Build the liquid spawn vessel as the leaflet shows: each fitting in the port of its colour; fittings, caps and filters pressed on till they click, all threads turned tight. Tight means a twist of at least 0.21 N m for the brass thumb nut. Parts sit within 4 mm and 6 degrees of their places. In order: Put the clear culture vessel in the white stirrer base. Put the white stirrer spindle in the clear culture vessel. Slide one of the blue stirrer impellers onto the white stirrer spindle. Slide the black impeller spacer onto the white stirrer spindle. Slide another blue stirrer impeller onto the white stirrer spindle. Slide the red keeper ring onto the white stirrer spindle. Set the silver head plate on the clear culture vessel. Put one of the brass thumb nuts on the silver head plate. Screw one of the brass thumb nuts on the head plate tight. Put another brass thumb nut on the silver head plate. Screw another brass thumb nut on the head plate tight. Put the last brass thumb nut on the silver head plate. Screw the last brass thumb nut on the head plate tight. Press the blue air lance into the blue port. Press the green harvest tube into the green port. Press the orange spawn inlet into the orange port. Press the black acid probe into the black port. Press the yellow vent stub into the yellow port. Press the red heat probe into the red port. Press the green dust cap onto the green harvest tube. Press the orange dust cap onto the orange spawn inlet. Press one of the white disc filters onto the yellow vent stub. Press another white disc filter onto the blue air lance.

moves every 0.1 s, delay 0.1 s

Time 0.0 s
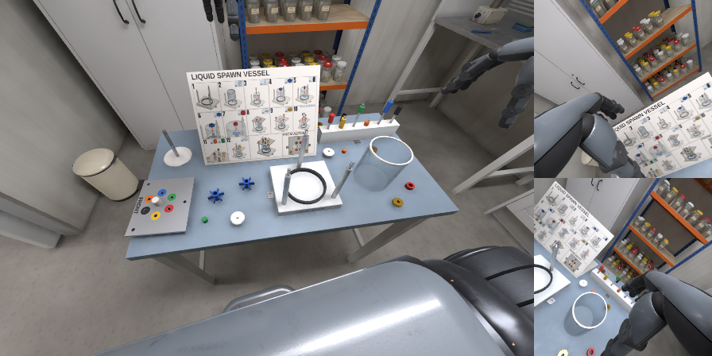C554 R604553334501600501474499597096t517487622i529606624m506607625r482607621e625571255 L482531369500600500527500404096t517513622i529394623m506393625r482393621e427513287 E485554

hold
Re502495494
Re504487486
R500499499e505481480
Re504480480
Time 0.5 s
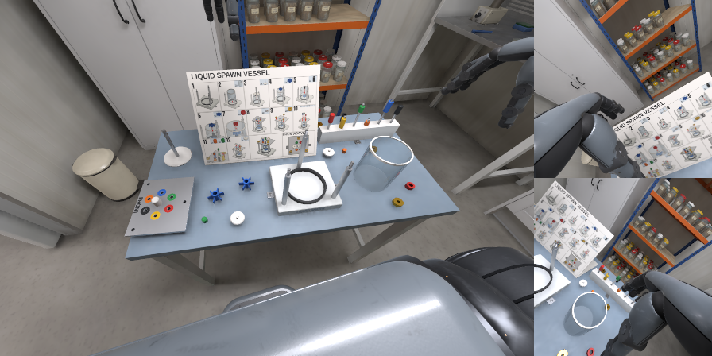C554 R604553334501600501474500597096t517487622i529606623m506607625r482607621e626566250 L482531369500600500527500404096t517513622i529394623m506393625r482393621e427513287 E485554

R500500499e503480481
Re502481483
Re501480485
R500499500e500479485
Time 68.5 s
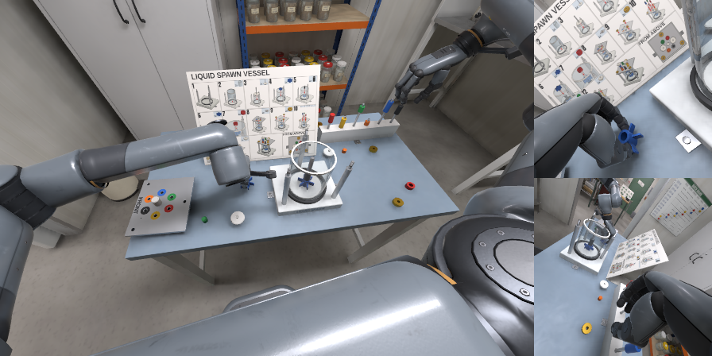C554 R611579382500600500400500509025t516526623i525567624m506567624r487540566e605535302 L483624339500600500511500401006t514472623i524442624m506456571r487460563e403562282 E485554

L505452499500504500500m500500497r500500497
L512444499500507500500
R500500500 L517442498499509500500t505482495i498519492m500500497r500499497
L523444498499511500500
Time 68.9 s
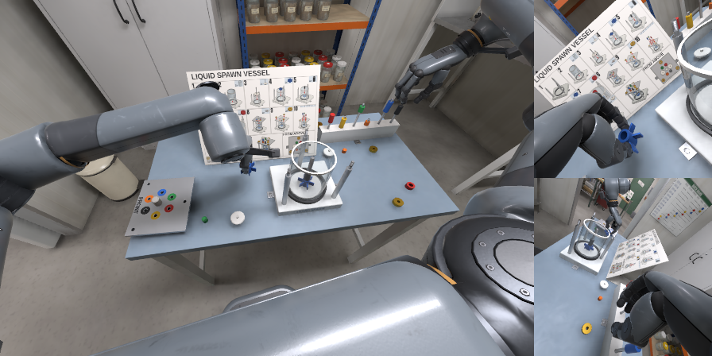C554 R611579382500600500400500509025t516526623i525567624m506567624r487540566e605535303 L488601339500600500502500400006t515471623i525441625m506456568r487460559e403551284 E485554

L530446498500512500500t506482495m500500497e516481511
L537450497500514500500r500499499
L543455496500517500500
L548464495500519500500m500499498r500499499
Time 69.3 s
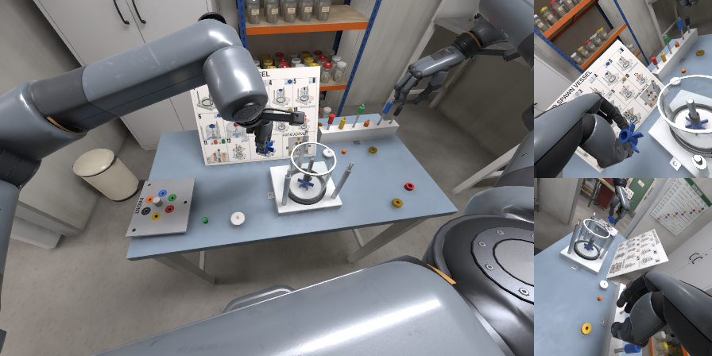C554 R611580382500600500400500509025t516526623i525567624m506567624r487540566e605535303 L503580337500600500480500402006t516471623i525441625m506456565r487458557e413543290 E485554

L552473495500520500500
L554489495500521500500
L550505495500521499500
L534518497500517499500e521518507
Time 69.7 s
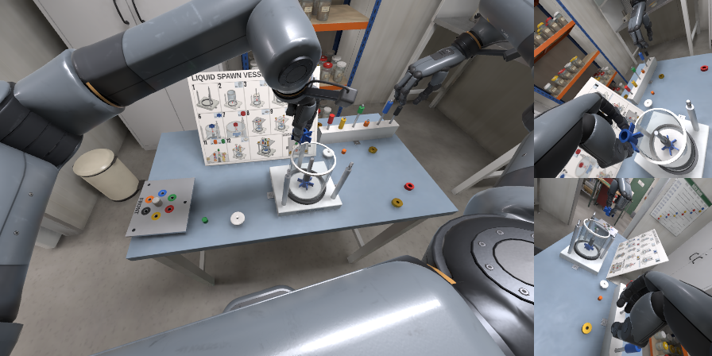C554 R611580382500600500400500509025t516526623i525567624m506567624r487540566e605535302 L526574335499600499450499413007t516471623i525441625m506455563r487458557e428541296 E485554

L516525499501511499500e508519503
L505523500
L500516500500501499500
L500511499
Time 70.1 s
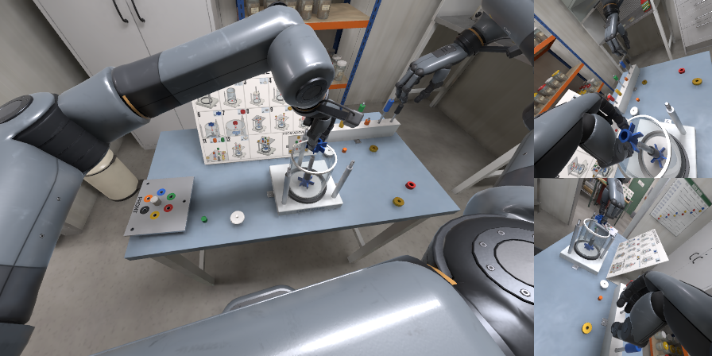C554 R611579382500600500400500509025t516526623i525567624m506567624r487540566e605535302 L531581335499600500442500419007t516471623i525441625m506455563r487458557e430545297 E485554

L500507499
hold
hold
hold
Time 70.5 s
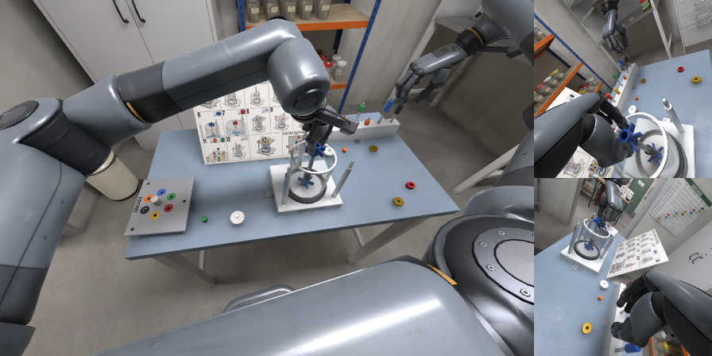C554 R611579382500600500400500509025t516526623i525567624m506567624r487540566e605535303 L531583335500600500442500418007t516471623i525441625m506455563r487458557e430546297 E485554

hold
L500502501500500499500
L500505502500500498500
L500507502500500498500
L500509501
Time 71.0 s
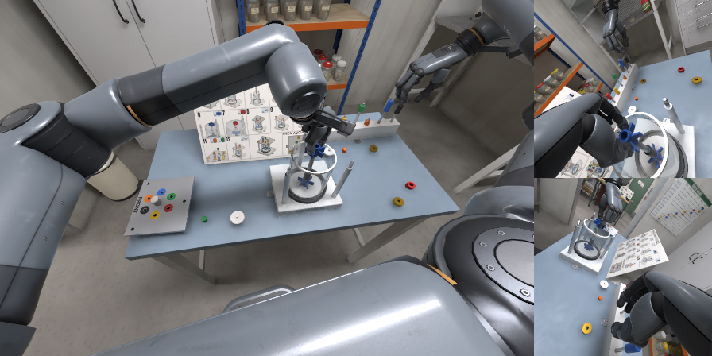C554 R611579382500600500400500509025t516526623i525567624m506567624r487540566e605535303 L531585336502600500442501418007t516471623i525441625m506455563r487458557e429548297 E485554

L500510500
L501509499
L501505499
L500502500
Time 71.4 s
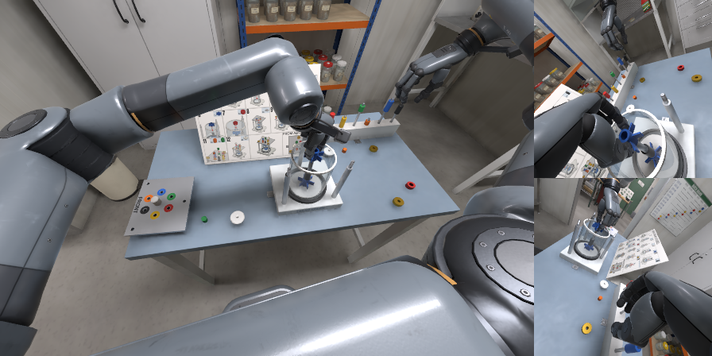C554 R611579382500600500400500509025t516526623i525567624m506567624r487540566e605535303 L531589336502600500442501419007t516471623i525441625m506455563r487458557e429550297 E485554

hold
hold
L500507500
L500516500
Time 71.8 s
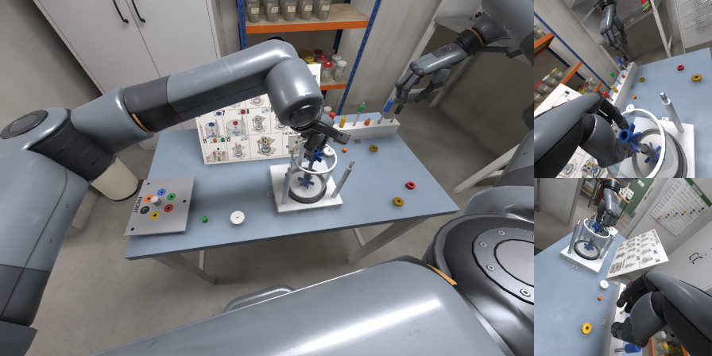C554 R611579382500600500400500509025t516526623i525567624m506567624r487540566e605535303 L531590336502600500442501418007t516471623i525441625m506455563r487458557e429550297 E485554

L500521499
L500522499
L500519500
L500513500
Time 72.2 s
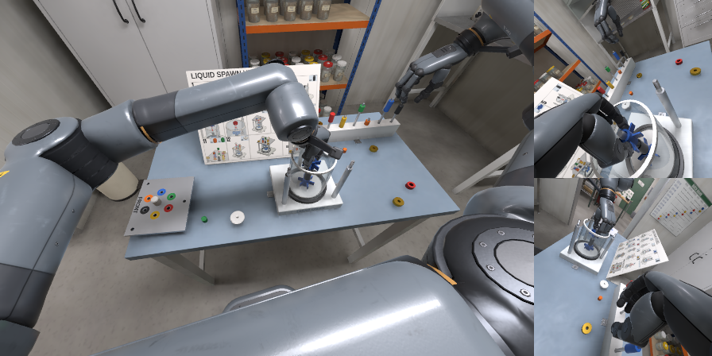C554 R611579382500600500400500509025t516526623i525567624m506567624r487540566e605535303 L531600336502600500442501418007t516471623i525441625m506455563r487458557e429554296 E485554

L500506500t506481494i498520491r500499500
hold
hold
hold
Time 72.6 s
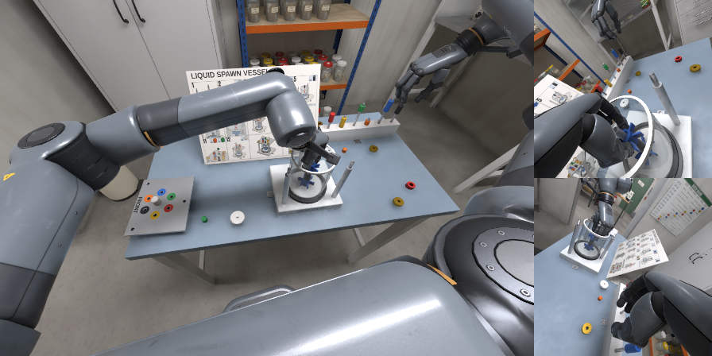C554 R611579382500600500400500509025t516526623i525567624m506567624r487540566e605535303 L531601336502600500442501419007t517472623i525441625m506455563r486457557e429555296 E485554

R502500491501499500500t500494500i501507500m500507500 L499500500500499500500t502490498i499510497
R504502479501497500500t500492500i501509500m500509500 L500500500500498500500t499500500i500501500
R508508465500497500500 L500499499t500501500i500499500
R510515455500496500500 Lt500501500i500499500
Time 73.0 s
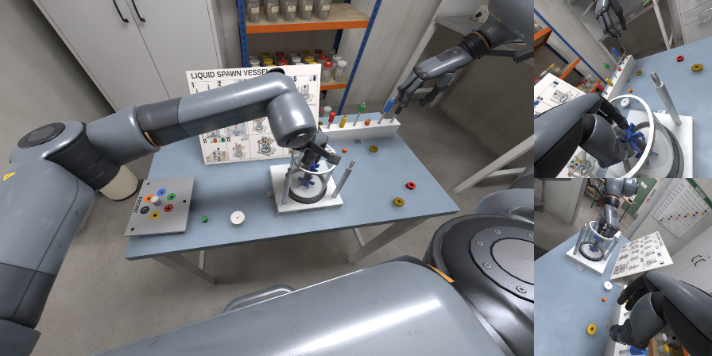C554 R613580374501600500400501506039t516519623i526575624m506575624r487540566e612533293 L531601336502600500444501417009t516473623i525440625m506455563r486457557e429554296 E485554

R512522449500496501500 Lt500502500i500498500
R512528448500495501500 L500498500t500503500i500498500
R512534450499495500500 L500490500t501505500i501492499m500501504r500502504e500498500
R512538454499495500500 L500480500i501494499m500500506r500502506e499496500
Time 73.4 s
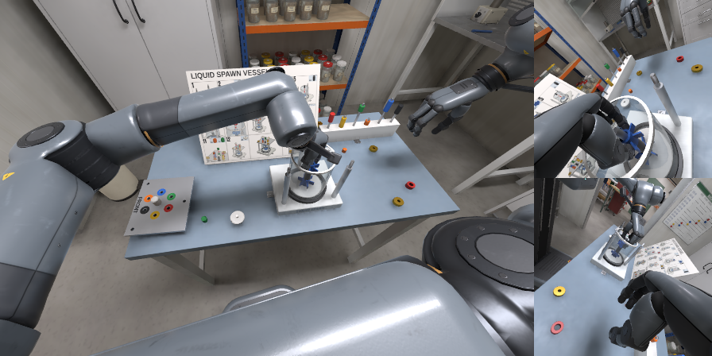C554 R618593352501600501400501498041t516518623i526576624m506576624r487540566e619528274 L531599336502600500443501418014t517477623i525436625m506456564r486458557e429554296 E485554

R511542461500494501500 L500470500t500501500m500499507r500502507
R510544470500494501500 L498464500t500498500i500499500m500500506r500501505
R508539482499494500500 L489461499500499501500t500497500m500500505r500501504
R505532492499495500500 L478462497500497502500m500501504
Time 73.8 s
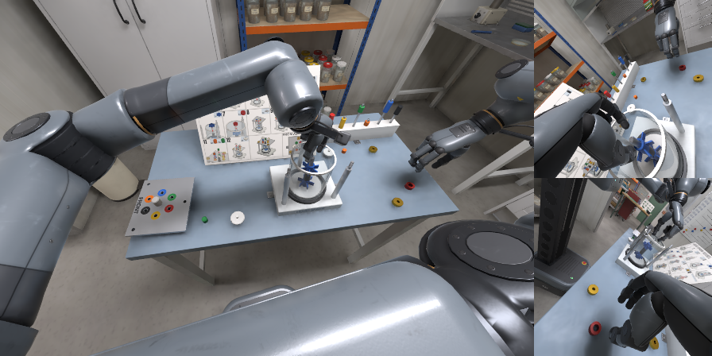C554 R622612339500600500401500489041t516518623i526576624m506576624r487540566e619527271 L529585335502600500444501417016t517477623i525432625m506456572r487460565e427548296 E485554

R502522498500497500500 L462469494500495502500
R501514500500498499500 L448477492500493501500
R499507501 L441485491500493500500
R499505501500499500500 L438491491499493500500e452504473
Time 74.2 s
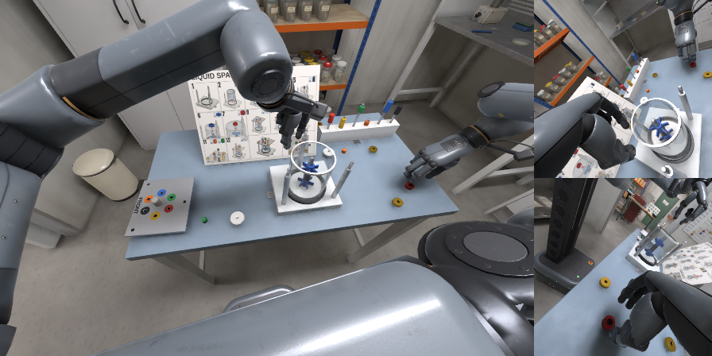C554 R623619338500600500401500486041t516518623i526576624m506576624r487540566e619530275 L509574332500600501452501412015t517476623i525432625m506456575r487460566e411543290 E485554

L438495492499493500500
L439498492499493501500
L438500491499493501500
L438502491500493500500
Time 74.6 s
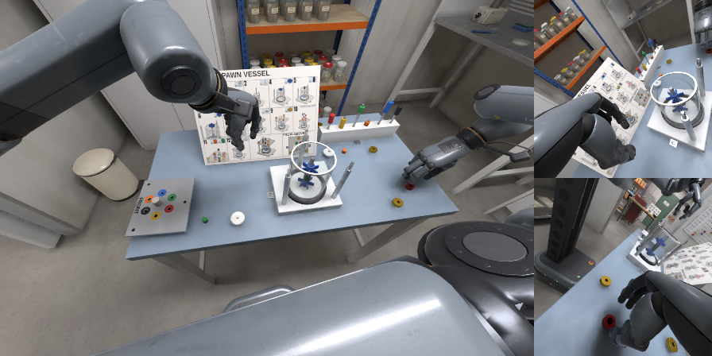C554 R623620338500600500401500485041t516518623i526576624m506576624r487540566e619531275 L478573328500600501463501407015t517476623i525432625m506456575r487460566e391545273 E485554

L439503491500494500500
L439504491499494501500
L439506491499493501500
L440507491499492500500
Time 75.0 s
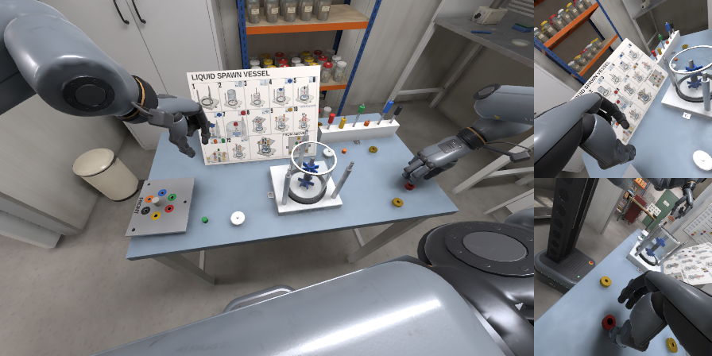C554 R623620338500600500401500485041t516518623i526576624m506576624r487540566e619531275 L455575324500600500471500404015t517476623i525432625m506456575r487460566e378544249 E485554

L443508492499493500500
L450509493500493500500
L464510495500494500500
L478509497500495501500
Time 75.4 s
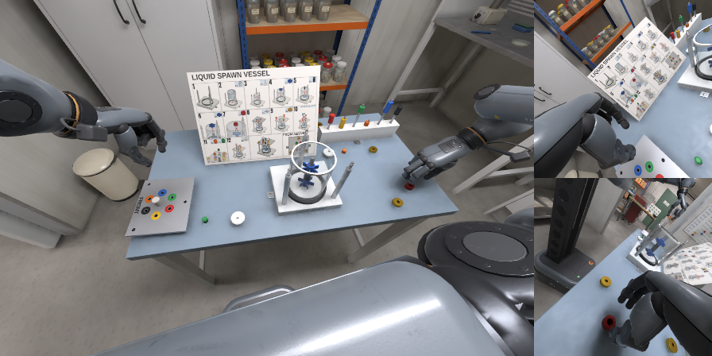C554 R623620339500600500401500485041t516518623i526576624m506576624r487540566e620531276 L434578321501600500481500402015t517476623i525432625m506456575r487460566e375539228 E485554

L489505499
hold
hold
L500500500
R500501500t500503500i500498500m500498500
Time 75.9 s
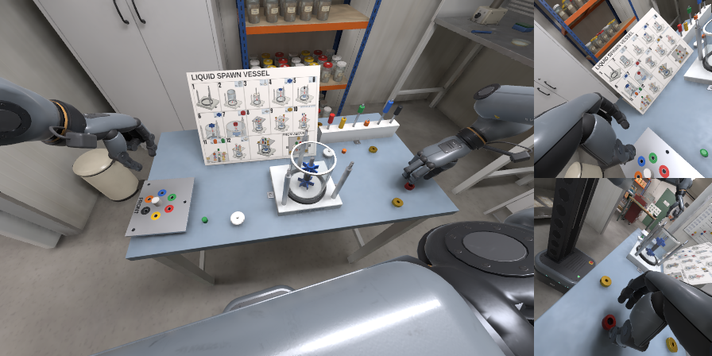C554 R623620338500600500401500485041t516518623i526576624m506576624r487540566e619531275 L431580320500600500483500401015t517476623i525432625m506456575r487460566e375538225 E485554

R500505500t500505500i500496500m500496500
R501511499m500496500
R501516499t500504500i500496500m500496500
R500518500t500503500m500496500
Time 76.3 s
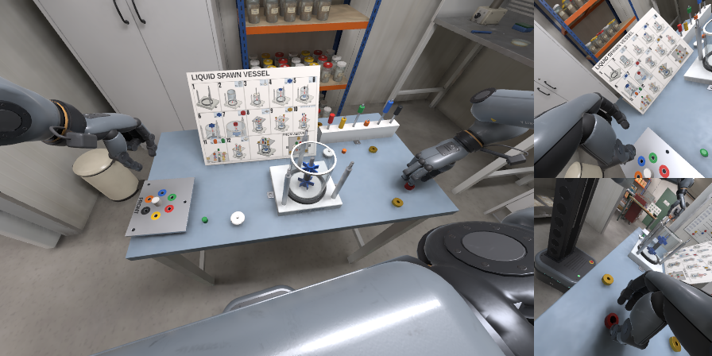C554 R623626338500600500401500485031t517523623i526571624m506571624r487540566e619532277 L431580320500600500483500401015t517476623i525432625m506456575r487460566e375538225 E485554

R500516500i500497500m500496500
R499513499t500503500i500497500m500496500
R500507499t500503500i500497500m500496500
R500502500t500503500i500497500m500496500
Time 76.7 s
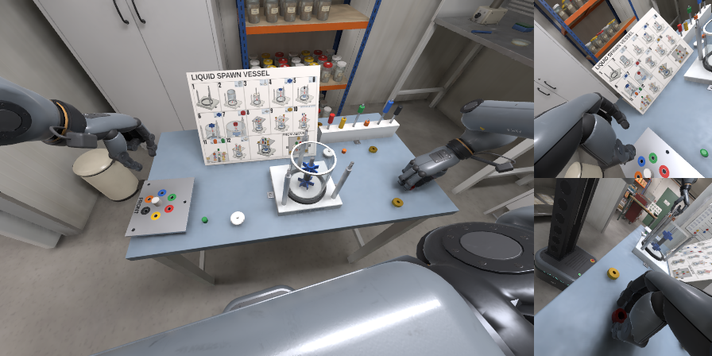C554 R623630338500600500401500485025t517526623i525568624m506567624r487540566e619535279 L431580320500600500483500401015t517476623i525432625m506456575r487460566e375538225 E485554

Rt500503500i500497500m500496500
Rt500503500i500497500m500496500
Rt500499500i500497500m500501500
Rt500498500i500497501m500501500
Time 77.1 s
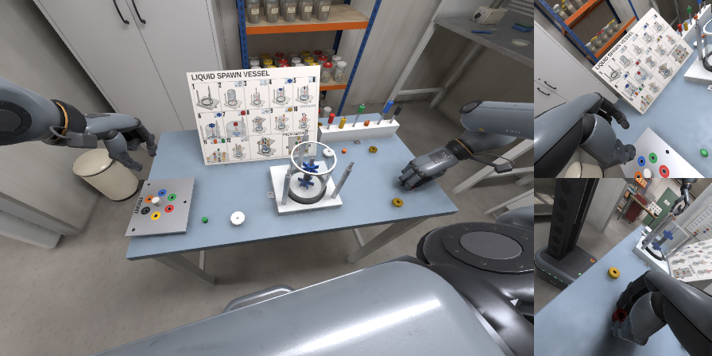C554 R623630338500600500401500485020t517527623i525564624m506564625r487540566e619535279 L431580320500600500483500401015t517476623i525432625m506456575r487460566e375538225 E485554

Ri500497501
R500498500i500496500
R499490500i499494500
R495479500500499500500i499494500
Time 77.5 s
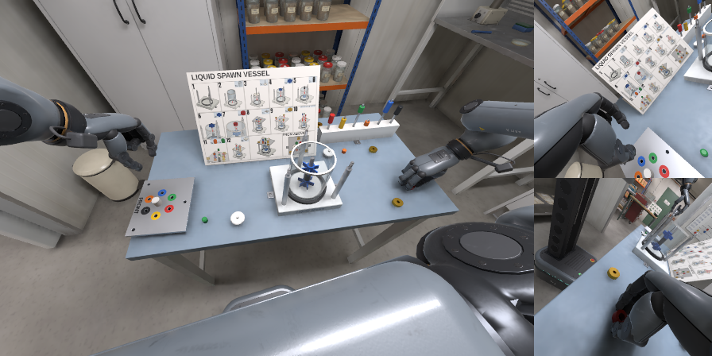C554 R623628338500600500401500485021t517525623i525560625m506565625r487540566e619534278 L431580320500600500483500401015t517476623i525432625m506456575r487460566e375538225 E485554

R484468499500498500500t501504499i500498499m500498499
R472461498500497500500t501512498i500496498m500495499r500500498
R461458498500496500500t501514497i500496498m500494498r500500497
R456458498500496500500t501513497i499494497e500488478
